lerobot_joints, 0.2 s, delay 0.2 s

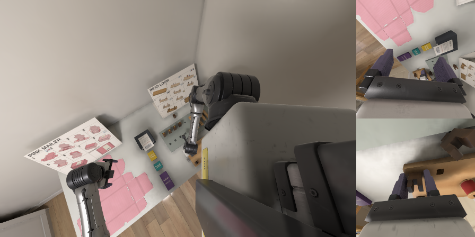R joints 5 37 -88 99 6 -63 -43, 89 -158 43, 0 0 -100, -77 -63 0, 37. L joints 51 13 -69 87 51 -97 64, 497 4 328, 0 0 -100, 0 -100 0, 94. Torso joints 732. Base. Head -86 69. Camera 164 -56 975, 3 -36 -93, -100 -7 0
{"right_j1.pos": 4.5, "right_j2.pos": 36.7, "right_j3.pos": -88.4, "right_j4.pos": 99.4, "right_j5.pos": 6.3, "right_j6.pos": -62.9, "right_j7.pos": -43.5, "right_grip.pos": 40, "left_j1.pos": 50.8, "left_j2.pos": 12.6, "left_j3.pos": -68.9, "left_j4.pos": 86.8, "left_j5.pos": 51.0, "left_j6.pos": -96.6, "left_j7.pos": 64.5, "left_grip.pos": 100, "t1.pos": 731.8, "forward.pos": 0.0, "left.pos": 0.0, "turn_left.pos": 0.0, "pan.pos": -86.0, "tilt.pos": 68.8}

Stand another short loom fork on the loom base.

{"right_j1.pos": 4.7, "right_j2.pos": 37.9, "right_j3.pos": -88.3, "right_j4.pos": 102.7, "right_j5.pos": 6.4, "right_j6.pos": -64.9, "right_j7.pos": -43.5, "right_grip.pos": 40, "left_j1.pos": 50.8, "left_j2.pos": 12.6, "left_j3.pos": -68.9, "left_j4.pos": 86.7, "left_j5.pos": 51.0, "left_j6.pos": -96.6, "left_j7.pos": 64.5, "left_grip.pos": 100, "t1.pos": 731.9, "forward.pos": 0.0, "left.pos": 0.0, "turn_left.pos": 0.0, "pan.pos": -86.0, "tilt.pos": 68.8}
